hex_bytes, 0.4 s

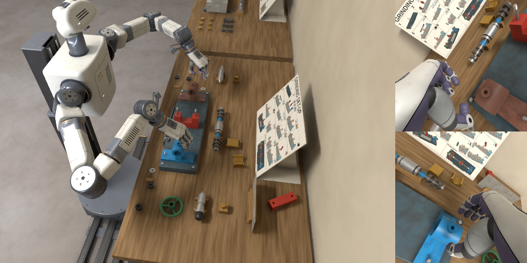R -83 991 860, 0 100 8, 99 1 -13, 59, tips 15 10 125, 21 84 125, 4 84 126, -12 84 121, -28 86 109. L 5 993 1284, 1 100 -1, -81 1 59, 22, tips 17 -21 106, 17 -72 107, 6 -44 74, -10 -40 66, -22 -39 60. Base. Camera 1145, 0 74 68, 100 0 0

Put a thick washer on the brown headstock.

8008008008008008006398008008008008008008008008008008008008008008005988D09477F37F94A2C5B800800800800800800800800800800800800800800800800800800
